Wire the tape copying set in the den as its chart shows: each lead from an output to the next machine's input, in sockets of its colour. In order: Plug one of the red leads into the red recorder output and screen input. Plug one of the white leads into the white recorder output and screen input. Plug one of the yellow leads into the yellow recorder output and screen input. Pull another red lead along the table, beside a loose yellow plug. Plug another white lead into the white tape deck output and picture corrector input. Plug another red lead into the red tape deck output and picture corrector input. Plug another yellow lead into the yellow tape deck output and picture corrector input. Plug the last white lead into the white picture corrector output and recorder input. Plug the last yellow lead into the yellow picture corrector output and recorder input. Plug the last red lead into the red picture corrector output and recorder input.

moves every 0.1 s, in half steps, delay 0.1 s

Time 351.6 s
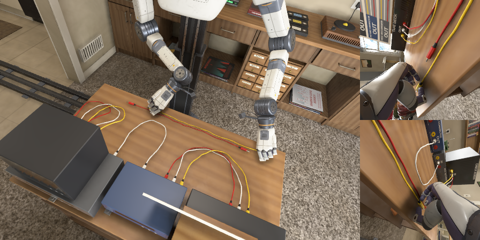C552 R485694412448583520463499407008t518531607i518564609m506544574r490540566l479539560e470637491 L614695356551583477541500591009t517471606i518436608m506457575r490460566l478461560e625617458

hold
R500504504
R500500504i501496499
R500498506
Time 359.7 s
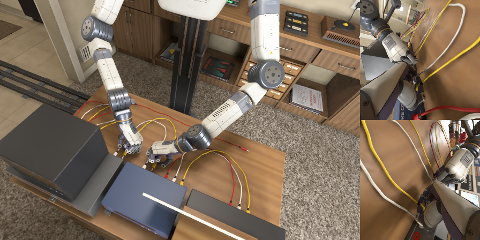C552 R463689348462582458590522463001t516535607i519556609m506545562r490543556l478542551e425619446 L492689336470584455592512462001t517466606i519443608m506455562r490456556l478458551e585613390

Le493528528
Le489532532
Le485532534
L500500500e483532536
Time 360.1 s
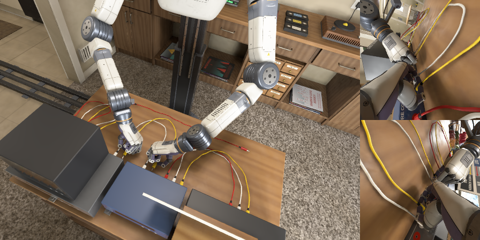C552 R463689348462582458590522463001t516535607i519556609m506545562r490543556l478542551e425619446 L492689336470584455592512462001t517466606i519443608m506455562r490456556l478458551e583618396

Le479530536
Le475530536
Le479522528
hold
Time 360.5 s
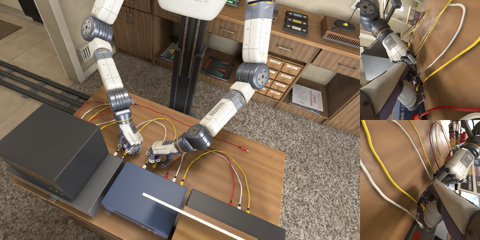C552 R463689348462582458590522463001t516535607i519556609m506545562r490543556l478542551e425619446 L492689336470584455592513462001t517466606i519443608m506455562r490456556l478458551e579624403

hold
hold
R496500492 L498500490
R492500486 L496498482
R488500482 L494498478
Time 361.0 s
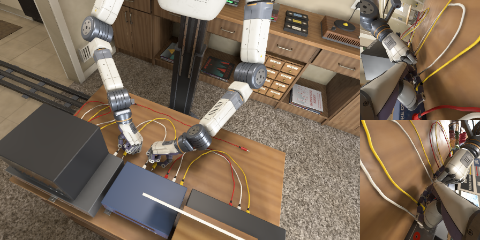C552 R462689347462582458590522463001t516535607i519556609m506545562r490543556l478542551e425619445 L492689336470584455592512462001t517466606i519443608m506455562r490456556l478458551e578624403

R488502484 L492500482
R492500486 L494500486
R496500490 L496500490
L498500494
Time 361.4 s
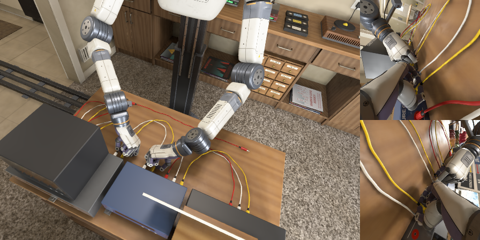C552 R460689344462582458590522463001t516535607i519556609m506545562r490543556l478542551e426618442 L491689332470584455592512462001t517466606i519443608m506455562r490456556l478458551e574622400

R498500498
hold
hold
hold
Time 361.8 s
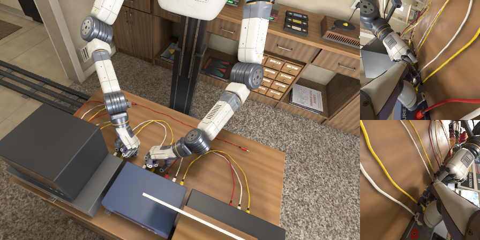C552 R460689344462582458590522463001t516535607i519556609m506545562r490543556l478542551e426618442 L491689331470584455592512462001t517466606i519444608m506455562r490456556l478458551e574622400

R500500496 L498500498
R500500494 L496500496
hold
R498498496t500508496m500500501 L498500496
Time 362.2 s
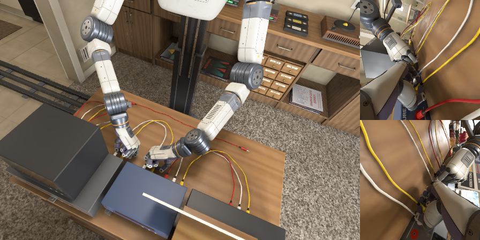C552 R460689343462582458590522463001t516535607i519556609m506545562r490543556l478542551e426618442 L490688331470584455592512462001t517466606i519444608m506455562r490456556l478458551e574622400

Rt500510495i501490494 Lt501490496i501509495
Rt501511494i502489492 Lt501489495i501511494
Rt502513493i503487491 Lt502487494i502512493
Rt502515492i503486490 Lt502485492i503514492
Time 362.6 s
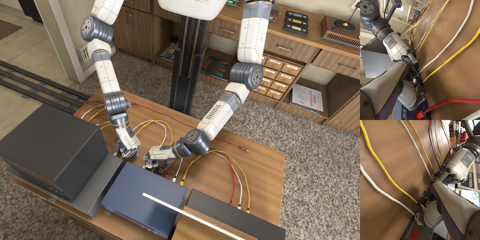C552 R460689343462582458590522463001t515535607i519556609m506545563r490543556l478542551e426618442 L490688331470584455592512462002t517466607i518444608m506455562r490456556l478458551e573622400

R500500496t502516491i502485489 Lt502483490i503516490
R500500494 L498500494
Ri503485489
Ri501485490 L496502496
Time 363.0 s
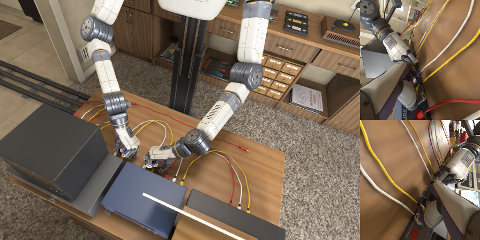C552 R460689343462582458590522463001t515535606i520556608m506545563r490543556l478542551e426617442 L490688330470584455592512462001t517466607i519444609m506455562r490456556l478458551e573622400

hold
hold
R498500490 L496502492
R498500486 L494502488
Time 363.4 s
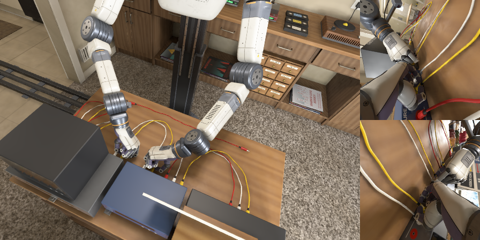C552 R460689343462582458590522463001t515535606i520556608m506545563r490543556l478542551e427617441 L490688330470584455592512462001t518466607i520444609m506455562r490456556l478458551e573622399

R498498484
hold
hold
hold
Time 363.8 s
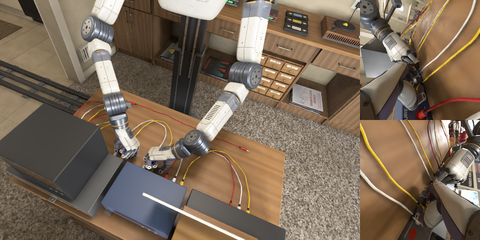C552 R460688342462582458590522463001t516535606i520556608m506545563r490543556l478542551e427617440 L490688330470584455592512462001t518466607i520444609m506455562r490456556l478458551e572621399

R496502494
hold
R496502494502498500500t502514492i501486490 Lt501484491i501514490
R498504496t501507497i500494496 L498502496t500493496i500507496
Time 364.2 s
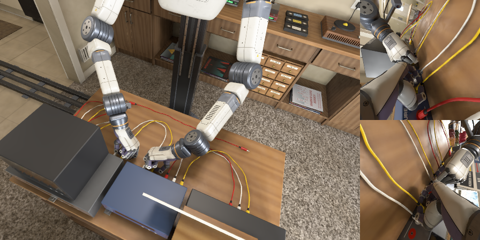C552 R460688342462582457590522463001t515535606i520556608m506545563r490543556l478542551e427617440 L490688330470584455592512462001t518466607i520444609m506455562r490456556l478458551e572621399

R500502500t500499500i500501500 L498504500t500501500i500499500
R500502502500500500500t500497500i500503500 L500504504t500503500i500497500
R500502504t500496500i500503500 Lt500504500i500496500
R502504508 L502504508
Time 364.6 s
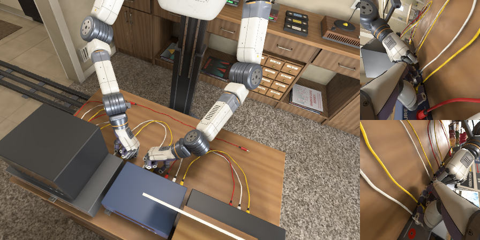C552 R460688342462582458590522463003t515533606i520558608m506545563r490543556l478542551e427617441 L490688330470584455592512462004t518468607i520443608m506455562r490456556l478458551e573622399

R506502514t501500500 L504504514t500501500
R506504516i500502500m500499502r500499501l500499501 L504504518t500498500i500497501
R504504514i499502500m500499505r500499502l500500503 L504506516
R502506508t501501500m500500506r500498506l500499504 Li500498501
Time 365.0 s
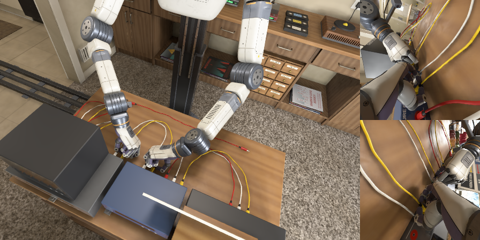C552 R461689344462582458590522463005t516532606i520560608m506545564r490542556l478542551e426618442 L490689332470584455592512462006t518469607i519440608m506455562r490456556l478458551e575623401

Ri498501500m500500506r500499504l501498506 L500504504i500496500m500501505r500500503l500500502
Rm500500505 L500502502i499497500m500502507r500502506l501502505
Ri499500500m500499505r500500502l500499502 Li498497500m500502507r500504505l500501503
Rl500500502 Li498498500m500501507r500502505l501502505
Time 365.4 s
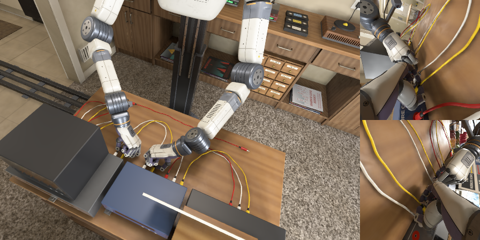C552 R461689345462582458590522463005t517533606i518562608m507544571r490541561l478540557e426618443 L491689333470584455592512463005t518468607i519438608m506456568r490458560l478459554e575623402

Rt501505500i501495500r500500505l501499502 Lt500495500i500504500m500500506r500501505l501501505
hold
Ri500494499r500500503 Li501505500
Ri500495500 Li501505500
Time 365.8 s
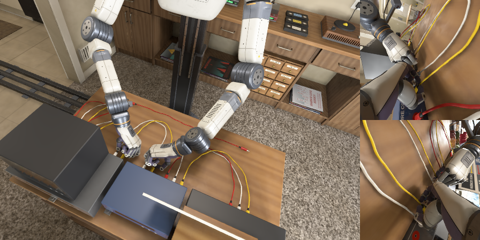C552 R461689345462582458590522463000t518536606i519558608m507544574r490540565l479539559e426618443 L491689333470584455592512462001t518465607i518441608m506457574r490460565l479461559e575623402

Ri501495500 Lt499504500i500505500
Rt500497499i501499499 Li500505500
Rt500504497i501494496m500500498r500500498l500501498 Li501506499
R498500500t501509495i502490494m500500497r500500497l501500497 Li501505499
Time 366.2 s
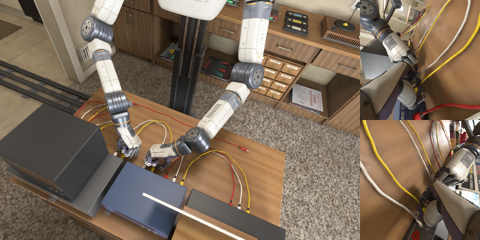C552 R461689345462582458590522463000t518536606i519554608m507544574r490540566l479539559e426618443 L491689333470584455592512462000t517467607i519446609m506457575r490460566l479461560e575623402

Rt501510495m500500497 Li501505499
Rt501508496m500500497r500500497l501500497 Lt501495498i501504498m500500499
Rt500507497i501494497m500500497r500500497 Lt501490496i501508495m500500497r500500497l500500497
Rm500500497l500500498
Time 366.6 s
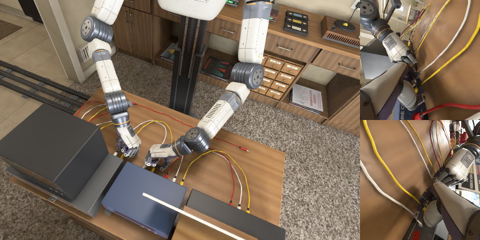C552 R461689345462583458590522463000t518538605i519552607m507544571r490540563l479539556e426618443 L491689333470584455592512462000t517467607i520450608m506457574r490460566l479461560e575623402

Rm500500497r500500497l500500498 Lt501491496m500500497r500500497
Rm500500497l500500498 Lt501491496i500508495m500500497r500500497l501499498
R500500500i501493496m500500497r500501497l500501498 Lm500500497r500500497l501499498
Rm500500497l500501498 Lm500500497l501499498
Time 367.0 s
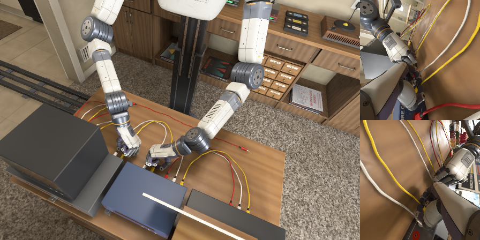C552 R461689345462583458590522463000t518538606i519552607m507544567r490540559l479539554e426618443 L491689333470584455592512462000t518465606i521450608m506456571r490460562l479460556e575623402

Rr500501498 Lm500500497r500500497l500500498
Rm500501498r500501498l500501499 Lt501490495m500500497l500500498
R500500496l500501499 L498500496i502509494m500500497r500499497l500500498
R498500492r499501499 L496498492m500500497l500500498
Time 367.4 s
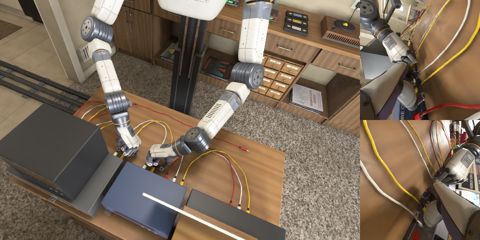C552 R461689345462583458590522463000t518538606i519552607m507545563r490542556l478541551e426618443 L491689333470584455592512462000t517465606i519450608m507456566r490460558l479460553e575623401

R496500488r499502499l500501499 L494498488t501489495l500499498
R494500486t501508496i502492496l500501500 L494498486t501488494i502510493m500499498r499499499
R492500484t501510495i502491495r500501500 L494500484t502486493i503512492l500499499
R492500482t501512494i502489494 L494500482t502485492i503513490m500499499r499499499
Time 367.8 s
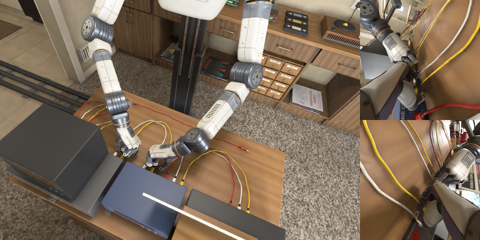C552 R461689344462583458590523463000t519538605i521552607m507545563r490543556l478542551e427618442 L490689332470584455592512462000t518465606i520450607m507456563r490458557l479459551e574623401

Rt501513493i500488493 Lt502483491i503515489r500499499
R494498484t501515492i502486492 Lt502482491
Rt501516491i503486491
hold
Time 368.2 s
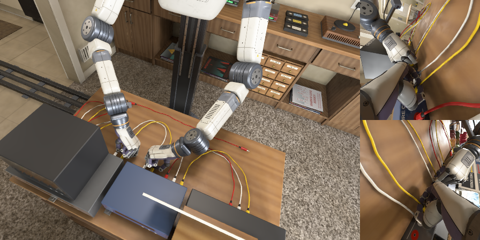C552 R460689343462583458590522463000t519538605i520552607m507545563r490543556l478542551e427617441 L490689331470584455592512462000t518465605i520450607m507455563r490457556l478458551e573622400

hold
hold
R494500488
R494500486
R494500486
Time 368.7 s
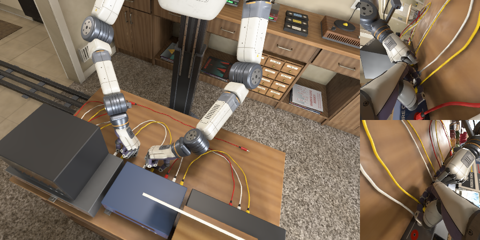C552 R460689343462583458590523463000t519538605i519552606m507545563r490543556l478542551e427617441 L490689331470584455592512462000t518465606i520450607m507455563r490457556l478458551e572622400

hold
hold
L496500486
L494500484
hold
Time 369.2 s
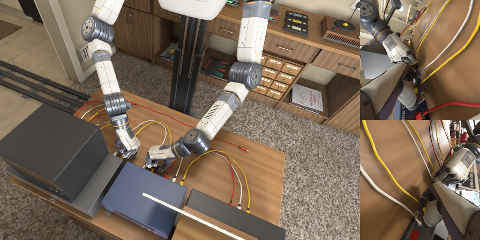C552 R460689343462582458590523463000t519538605i520552606m507545563r490543556l478542551e427617441 L490689331470584455592512462000t518465605i520450607m507455563r490457556l478458551e572622400

hold
hold
R496498492 L498498492
R498498498 L500498498
R500500502 L502500502
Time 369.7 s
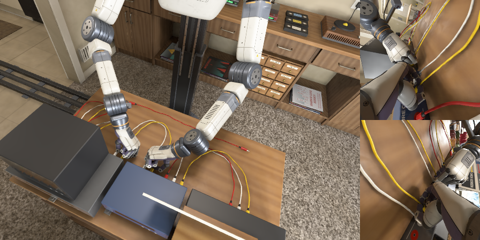C552 R460689343462582458590522463000t519538605i519552606m507545563r490543556l478542551e427617441 L490689331470584455592512462000t518465605i520450607m507455563r490457556l478458551e572622400

R500500504 L504500504i503516489
hold
Rt501514492i502487492 L502500504
Rt501509495i502491495m500500499r500500499l500500499 Lt502486493i503513491
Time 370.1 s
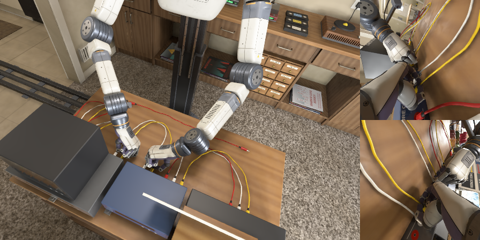C552 R460689343462582458590522463000t518538605i519552607m507545563r490543556l478542551e426618442 L490689332470584455592512462000t517464606i520450608m507455563r490457556l478458551e574623401

Rt500506497i501493497 Lt501491496i502509494m500499499r500499499
Lt501489495i502510493
Rt500507497l501500500 Lt502487494i503512492
Lt502486492i503513490
R500500502 Lt502483490i503515488m500501501
R500500504 Lt502482489i504517487
L502500504
R502500504t501508496 L502500506
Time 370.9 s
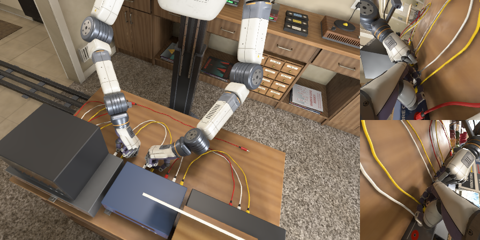C552 R461689344462583458590522463000t518538606i519552608m507545562r490543555l478542550e426618442 L490689332470584455592512462000t517464606i519450608m507455563r490457555l478458551e574623401

Rt501510495i502491494m500500501r500500501
R502500504t501511494i502489493
Rt501513493i502488492
Rt502514492i503487491
Rt502516491i503485490
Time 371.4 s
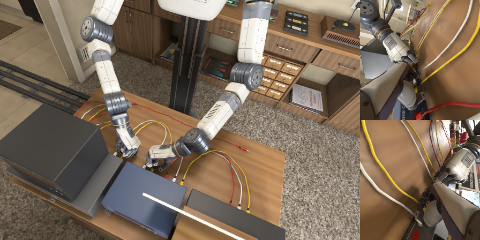C552 R461689344462583458590522463000t518538606i520552608m507545563r490543556l478542550e426618442 L490689332470584455592512462000t517464606i519450608m507455563r490457555l478458551e574623401

Rt502516490i503485489
Rl500500501 Li504516488r499500500
R500498502t501510494i502491494m500500502r500499502 L500500502t502487493i503510492m500500502r500501502l500501501
R500498498t500500499i500502499m499500504r500498506l501499503 Lt501496497i500499497m500500504r500501504l501502505
Rt499493502i499509501m500497508r500498505l501497507 L500500500t500502500i499490500m500502508r500502509l501503506
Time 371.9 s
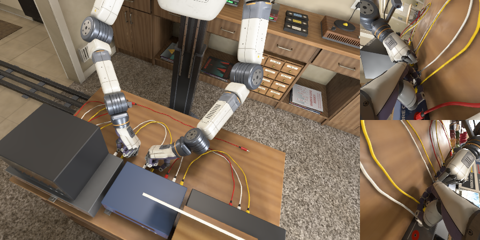C552 R461689344462583458590522463000t519540605i519551607m507545564r490542557l478542551e426618442 L490689332470584455592512462000t517464606i519449608m507455564r490457556l478459551e574623401

Rt499492502i499511501m500499509r500498507l501498504 Lt500503501i499489500m500501509r500501505l501501507
Rt499492502i498510501r500499505 L500500502t500504501i499490501
R500500500t500497500i499504500l500500502 Li499492501r500500502
Ri499500500m499500502 Lt500501500m499500502l500500501
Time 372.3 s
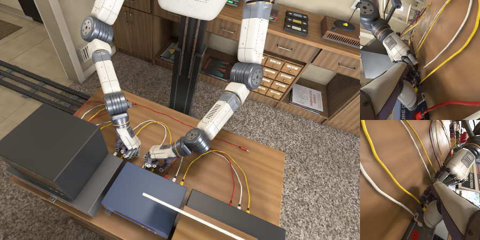C552 R461689344462583458590522463004t517533607i518561608m507543573r490540564l479540556e426618442 L490689332470584455592512462003t517466607i518440607m507457573r490459563l479461558e574623401

Rt500501500i500498500 Lr500500502
R500498502t500497500i500502500l500500502 L500498502t500503500i499495501r500500502
R506482516t500497500 L506482514r500501501
R513464532500504500500 L519466528500496498500r500501501
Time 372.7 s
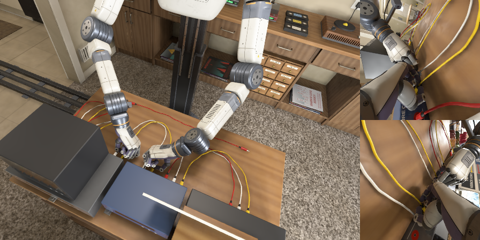C552 R461689344462583458590522463007t517531607i518563608m506543574r490540566l478539559e426618443 L490689332470584455592512462008t517469606i518434608m506457575r490459565l479461559e575623401

R517452550498514498500 L541452537500486498500i500501500
R519452562496526496500 L565450541498474498500i500503500
R515460564494532496500 L583456536496466498500
R513466562494536496500 L589462530496460496500
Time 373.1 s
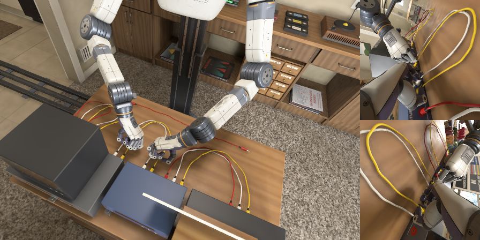C552 R464680354460583461586520453009t517529606i518565608m506543575r490540566l478539559e423622454 L499680339477584451596510473010t517471606i517434608m506457575r490460566l479461559e593624410

R511474558494538496500 L588470524498458496500i500502499e566514581
R511478558496540496500 L588472522498456496500e548518591
R509480560496540498500 L588480522498456496500e534520597
R507482560494542498500 L588484524498458496500e522518598
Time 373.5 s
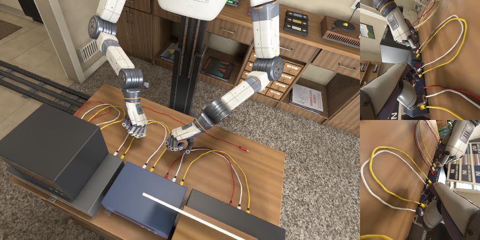C552 R466676364454583467574516435009t517529606i518565608m506543575r490540566l478539559e426627463 L515675343491584446600508496009t517470607i517435608m506457574r490460566l479461559e602626421

R505490562494542498500 L588494522500458496500
R503494562494542498500 L588502522500456496500
R501498564496542498500 L588508522500456496500
R501500564496542498500 L586510522500456496500
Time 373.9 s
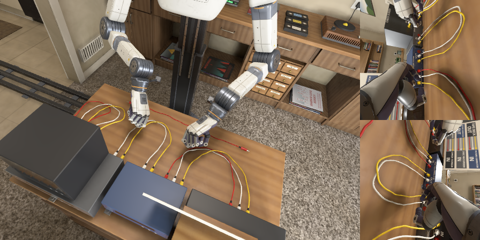C552 R466673378448583479551511415009t517529606i518565608m506543575r490540566l478539559e436633479 L535672348510583445596506528009t517470606i517435608m506457574r490460566l479461559e605630444

R499504562496542500500 L586510522502456496500
R497508560496542500500 L586512522502456496500
R493512560496540500500 L584516520502458496500
R487518558496540500500 L582522518502460496500
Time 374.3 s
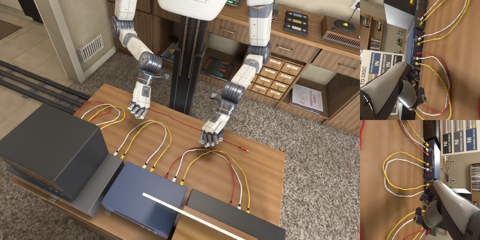C552 R466674391445583492525508404009t517529606i518565608m506543575r490540566l478539559e445635490 L553674353527583451584504554009t517470606i517435608m506457574r490460566l479461559e601631460

R481526558496542502500 L580526518504460498500
R477532558496542502500 L578530519504460498500e475500540
R477532558496542504500 L580530516504460498500e493496528
R475530558496542502500e517496530 L582528516502458498500e496496522
